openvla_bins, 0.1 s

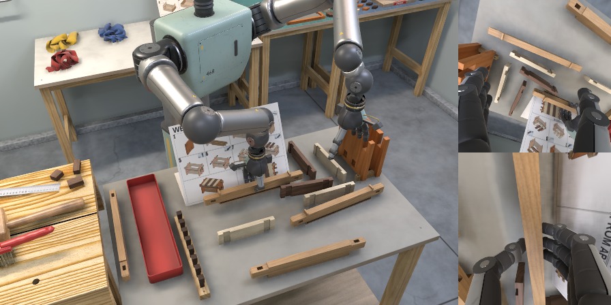R 95 119 1524, 1 74 67, -34 -63 70, 16, tips 0 -18 144, 23 16 146, 0 16 146, -23 16 146. L 377 -26 1340, 3 76 65, -74 45 -49, 126, tips 0 76 145, 23 -74 147, 0 -74 147, -23 -74 147. Base. Camera 1995, -3 -76 -65

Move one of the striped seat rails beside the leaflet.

128 131 131 128 129 128 2 128 128 128 128 128 128 128 128 128 128 128 128 128 128 128 128 128 128 255 128 128 128 128 128 128 128 128 128 128 128 128 128 128 128
